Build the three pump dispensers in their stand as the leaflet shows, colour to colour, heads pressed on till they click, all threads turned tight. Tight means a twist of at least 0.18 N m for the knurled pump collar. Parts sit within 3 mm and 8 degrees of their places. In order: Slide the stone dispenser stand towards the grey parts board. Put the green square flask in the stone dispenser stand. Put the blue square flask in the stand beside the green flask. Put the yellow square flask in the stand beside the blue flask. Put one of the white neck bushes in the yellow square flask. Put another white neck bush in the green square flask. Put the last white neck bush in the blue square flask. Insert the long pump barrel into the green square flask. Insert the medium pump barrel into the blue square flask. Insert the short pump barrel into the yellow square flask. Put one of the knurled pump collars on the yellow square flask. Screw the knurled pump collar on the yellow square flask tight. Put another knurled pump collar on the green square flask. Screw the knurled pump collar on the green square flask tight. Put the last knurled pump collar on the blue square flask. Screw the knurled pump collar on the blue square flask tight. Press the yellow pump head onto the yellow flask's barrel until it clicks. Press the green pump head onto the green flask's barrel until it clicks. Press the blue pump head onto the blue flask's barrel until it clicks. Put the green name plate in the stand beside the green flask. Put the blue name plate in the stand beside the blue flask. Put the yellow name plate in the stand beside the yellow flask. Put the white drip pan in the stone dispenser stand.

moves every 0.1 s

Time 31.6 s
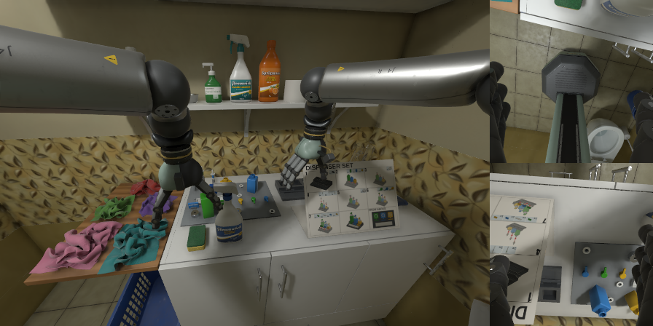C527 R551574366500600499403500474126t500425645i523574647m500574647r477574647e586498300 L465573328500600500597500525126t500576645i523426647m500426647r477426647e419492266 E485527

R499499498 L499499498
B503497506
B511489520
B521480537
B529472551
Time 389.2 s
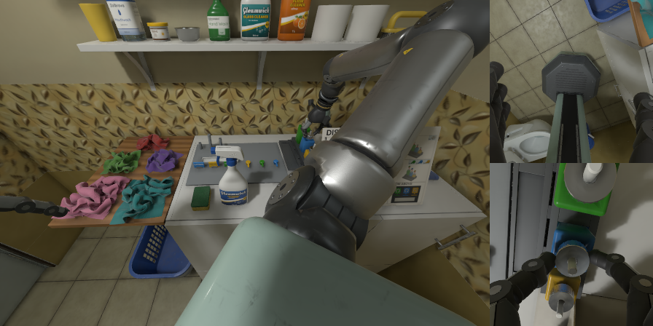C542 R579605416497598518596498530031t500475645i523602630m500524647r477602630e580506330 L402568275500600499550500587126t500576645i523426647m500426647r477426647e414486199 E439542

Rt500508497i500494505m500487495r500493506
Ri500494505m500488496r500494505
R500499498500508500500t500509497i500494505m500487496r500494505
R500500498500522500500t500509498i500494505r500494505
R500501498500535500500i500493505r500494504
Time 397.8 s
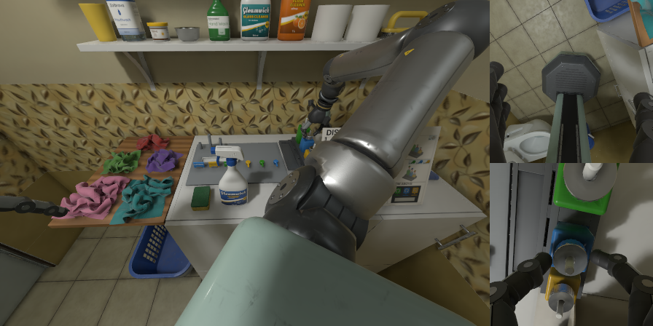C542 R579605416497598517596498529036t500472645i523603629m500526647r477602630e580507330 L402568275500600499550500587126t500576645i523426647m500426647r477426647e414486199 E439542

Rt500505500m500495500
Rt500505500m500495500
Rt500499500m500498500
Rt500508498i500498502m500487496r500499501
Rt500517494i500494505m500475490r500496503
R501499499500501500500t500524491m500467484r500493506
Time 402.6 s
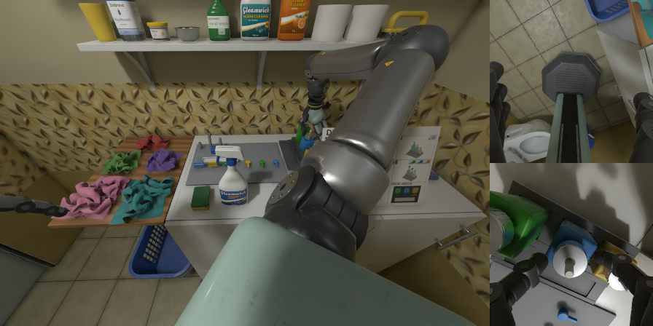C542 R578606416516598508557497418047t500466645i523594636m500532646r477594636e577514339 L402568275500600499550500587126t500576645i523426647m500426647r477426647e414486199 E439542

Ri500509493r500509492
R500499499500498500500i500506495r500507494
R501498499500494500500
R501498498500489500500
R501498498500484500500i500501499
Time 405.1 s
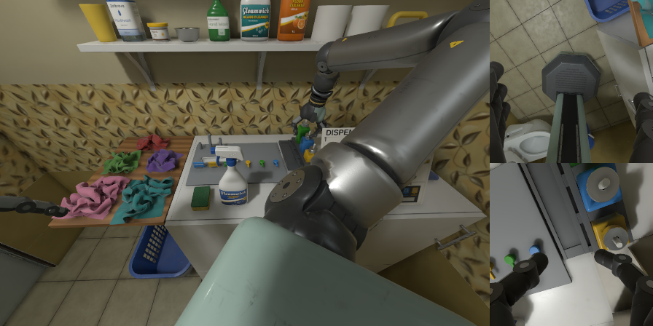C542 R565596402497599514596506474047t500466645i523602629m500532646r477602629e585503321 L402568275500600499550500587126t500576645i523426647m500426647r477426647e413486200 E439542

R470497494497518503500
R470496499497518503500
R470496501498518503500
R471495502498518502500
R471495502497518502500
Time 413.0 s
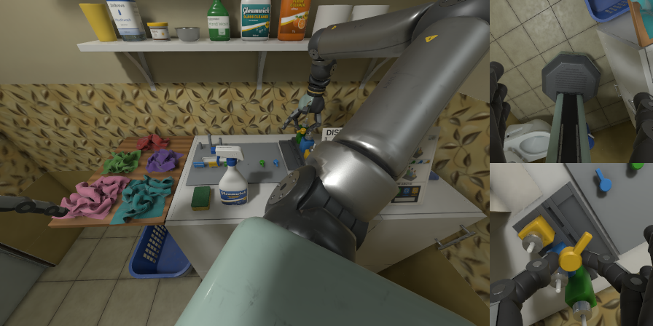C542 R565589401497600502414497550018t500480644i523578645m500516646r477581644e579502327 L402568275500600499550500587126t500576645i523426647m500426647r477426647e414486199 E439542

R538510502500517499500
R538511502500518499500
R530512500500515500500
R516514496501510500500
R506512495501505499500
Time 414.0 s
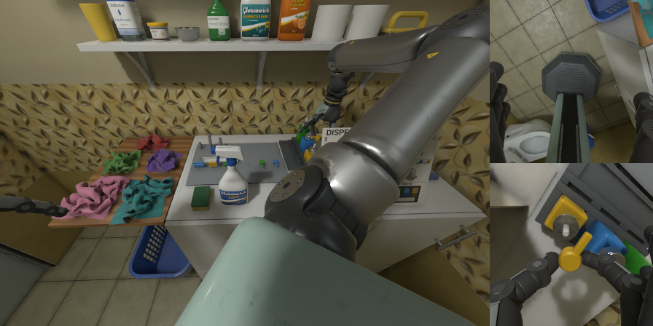C542 R582598402499600503432497573018t500480644i523578645m500516646r477581644e585508326 L402568275500600499550500587126t500576645i523426647m500426647r477426647e414486199 E439542

R498500496500501500500
R497500495500502500500
R497500495500502500500
R497500495500502500500
R497500494
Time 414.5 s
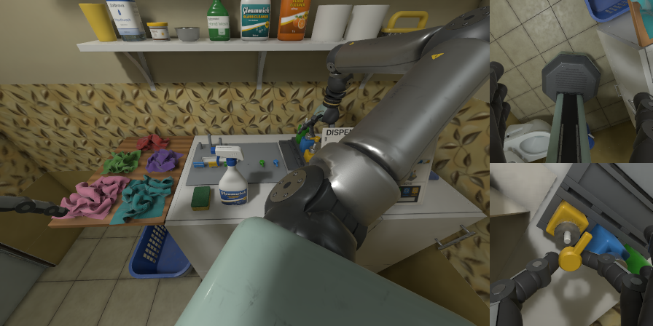C542 R580599400499600502435497576018t500480644i523578645m500516646r477581644e586509325 L402568275500600499550500587126t500576645i523426647m500426647r477426647e414486199 E439542

R496500494500501501500
R497500494500502501500
R497500494500502500500
R497500495500502500500
R499502498
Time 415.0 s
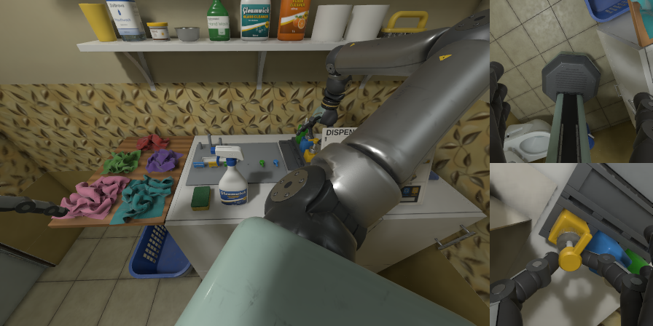C542 R578599398498600502437497578018t500480644i523578645m500516646r477581644e587509323 L402568275500600499550500587126t500576645i523426647m500426647r477426647e414486199 E439542

R501503499
R501503499
R501502499
R501501499
R501501499
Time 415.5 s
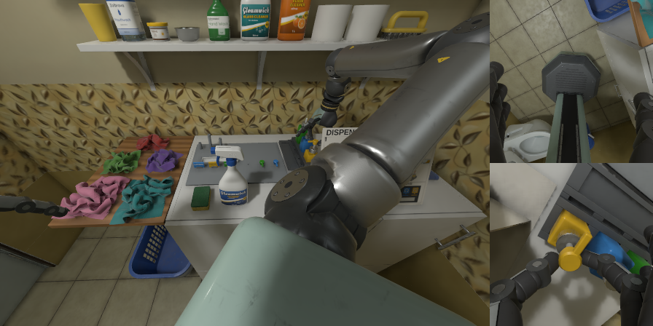C542 R578601398498600502437497578018t500480644i523578645m500516646r477581644e588510323 L402568275500600499550500587126t500576645i523426647m500426647r477426647e414486199 E439542

R501501499
R501501500
R501502500
R501503499
R500499499
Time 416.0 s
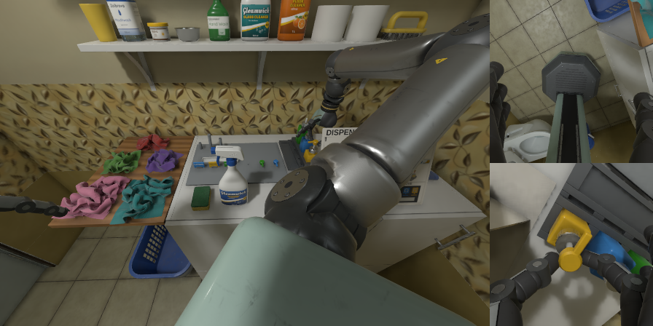C542 R579602398498600502437497578018t500480644i523578645m500516646r477581644e588511324 L402568275500600499550500587126t500576645i523426647m500426647r477426647e414486200 E439542

hold
hold
hold
hold
hold
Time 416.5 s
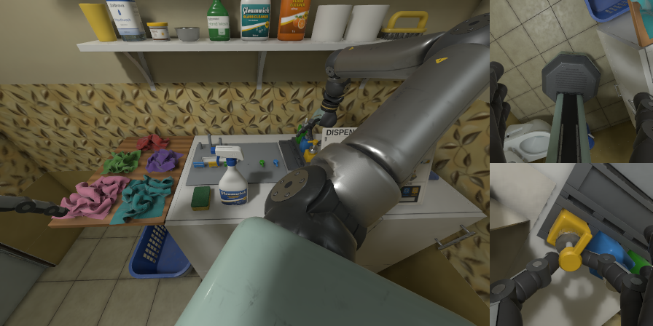C542 R579602398498600502437497578018t500480644i523578645m500516646r477581644e587510324 L402568275500600499550500587126t500576645i523426647m500426647r477426647e414486199 E439542

R501499498t500517493i500501499m500474488
Rt500525489m500465480
R501500499m500464479
R500502499t500525488
R500504499i500499500r500499500
R500506499
R500506499
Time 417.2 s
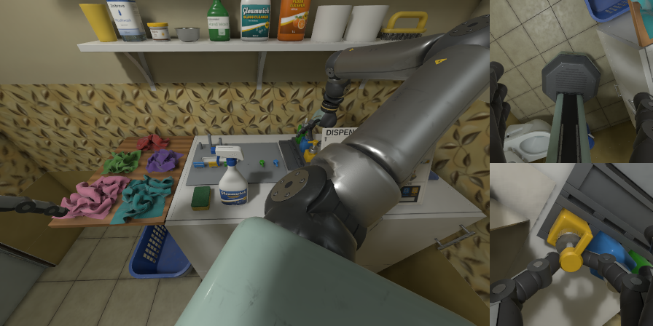C542 R579603399498600503437497578017t500482644i523578645m500516646r477580644e588511325 L402568276500600500550500587126t500576645i523426647m500426647r477426647e414486200 E439542

R500507499t500523489r500498501
R500507499
R500507499
R500508499
R500508499
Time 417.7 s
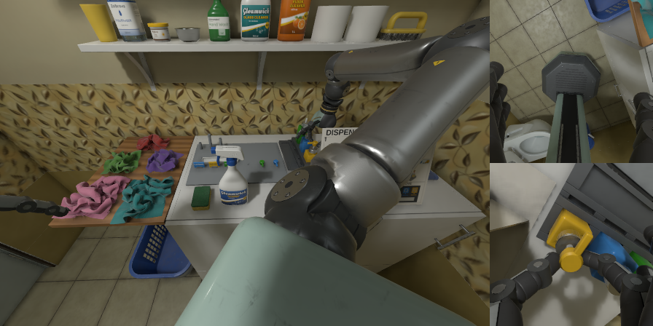C542 R579604399498600502437497578017t500482644i523578645m500516646r477578645e588512325 L402568276500600499550500587126t500576645i523426647m500426647r477426647e414486200 E439542

R500506499
R499507498
hold
R500507499
hold
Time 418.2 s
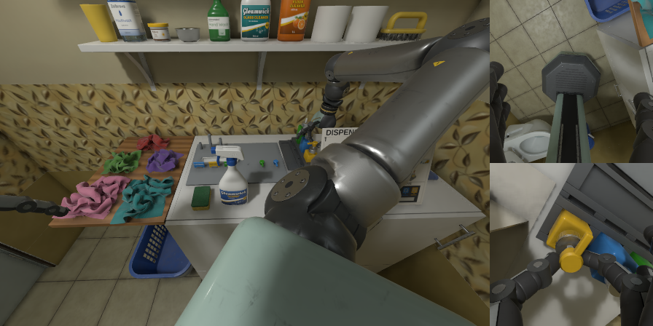C542 R579604399498600503437497578017t500482643i523578645m500516646r477578645e588512325 L402568276500600500550500587126t500576645i523426647m500426647r477426647e414486200 E439542

hold
R501500500500500500500
hold
hold
R500501498
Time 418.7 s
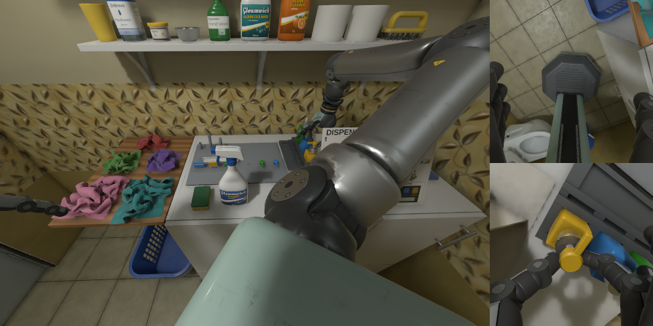C542 R579604399498600503437497578017t500481643i523578645m500516646r477578645e588511324 L402568276500600499550501587126t500576645i523426647m500426647r477426647e414486200 E439542

hold
R501499499
hold
hold
hold
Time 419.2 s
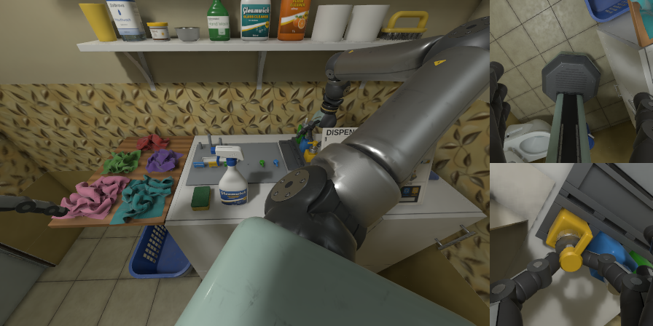C542 R579604399498600503437497578017t500481644i523578645m500516646r477578645e588511324 L402568275500600499550500587126t500576645i523426647m500426647r477426647e414486199 E439542

Rt500523490m500465480
Rt500511496m500482493
Rt500500499m500499500
Rt500499500m500501500
hold
Rt500499500
Rt500499500i500503499m500501500r500503499
Rt500494500i500506497m500506500r500506497
Rt500491501i500512494m500510500r500513492
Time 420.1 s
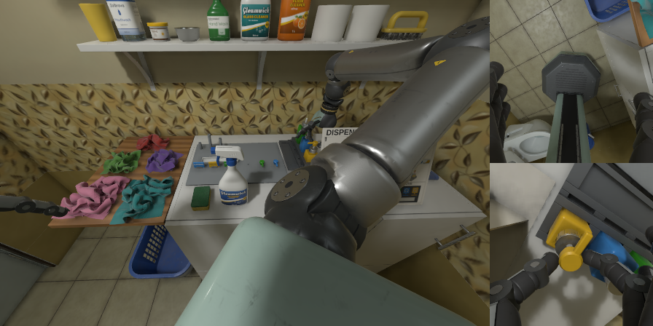C542 R579604398498600503437497578024t500478644i523580644m500520647r477581644e588511324 L402568275500600499550500587126t500576645i523426647m500426647r477426647e414486199 E439542

Ri500514492m500508500r500513492
Rt500496501i500516490m500504500r500513491
Rt500499500i500513491r500511492
Rt500501500r500509493
R499494498i500504496r500506495
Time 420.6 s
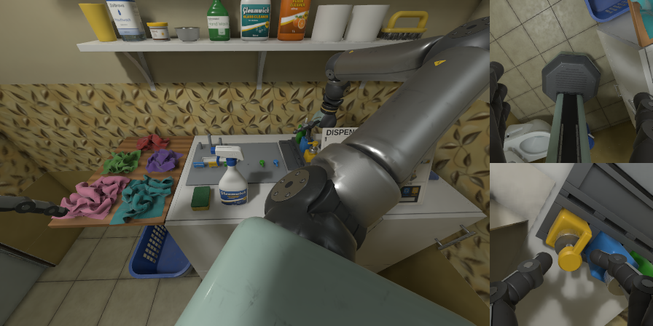C542 R579604398498600503437497578038t500471645i523601631m500527647r477599632e588511324 L402568275500600499550500587126t500576645i523426647m500426647r477426647e414486199 E439542

R498488497500499500500
R489479496498498502500i500502498r500502498
R477471495497495506500i500502498
R467468493496494508500e486483502
R460470490495493508500i500504496e482480502
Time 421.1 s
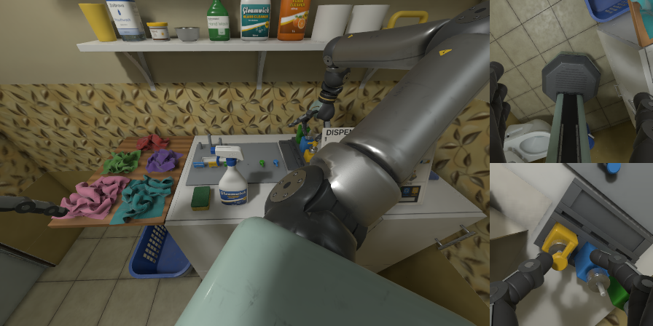C542 R569592397491600498433495574037t500472645i523599633m500527647r477602629e584506323 L402568275500600499550501587126t500576645i523426647m500426647r477426647e413486199 E439542

R457483487496494506500i500504496e491490501
R454498483499497505500e504503499
R456512480
R459522479502501500500
R460528479503502499500
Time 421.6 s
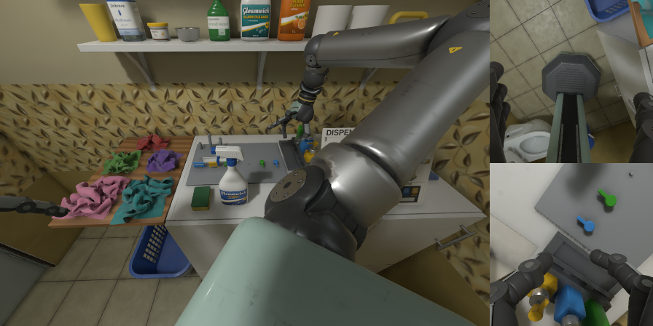C542 R545594388486599496430493571037t500472645i523599633m500527647r477602629e586507323 L402568275500600499550500587126t500576645i523426647m500426647r477426647e414486199 E439542

R460529480502502500500
R462528486499500502500
R466528493495496504500
R475522503491494506500
R487514511488492508500
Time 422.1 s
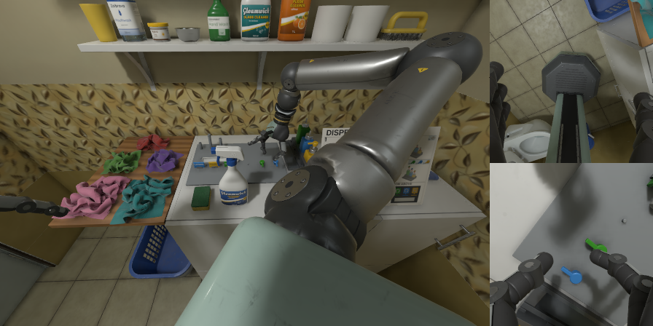C542 R526609383482598489428494569037t500472645i523599633m500527647r477602629e585517334 L402568276500600499550500587126t500576645i523426647m500426647r477426647e414486200 E439542

R494508515486491509500
R497506516486491508500
R498505514488492507500
R499504511491494506500
R499502509493495505500
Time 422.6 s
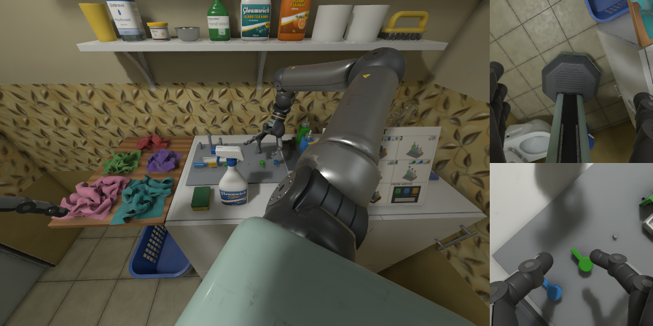C542 R524613391471589464419497558037t500472645i523599633m500527647r477602629e571524349 L402568275500600499550501587126t500576645i523426647m500426647r477426647e414486199 E439542

R500502508493495504500
R500503507493496504500e466502519
R499504506494496504500
R499504506495496503500
R500504505495497503500
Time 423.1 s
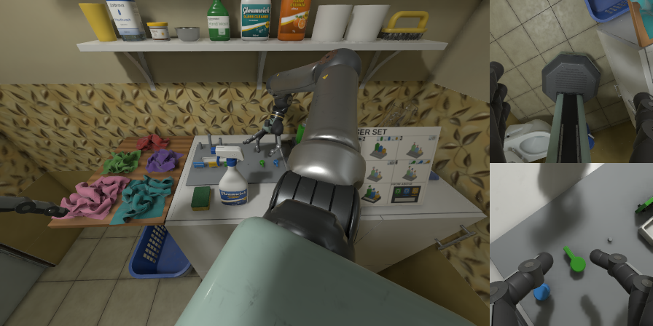C542 R523615396468581451414498551037t500472645i523599633m500527647r477602629e554525359 L402568275500600499550501587126t500576645i523426647m500426647r477426647e414486199 E439542

R500506504495497503500
R500515502496497502500
R500519501498499501500
R501511500
hold
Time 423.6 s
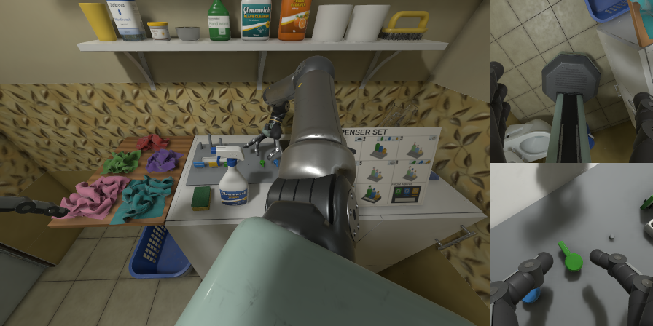C542 R523622398468577445412498548037t500472645i523599633m500527647r477602629e544530363 L402568275500600499550501587126t500576645i523426647m500426647r477426647e414486199 E439542

hold
R501499497
hold
R500501499
R498507500
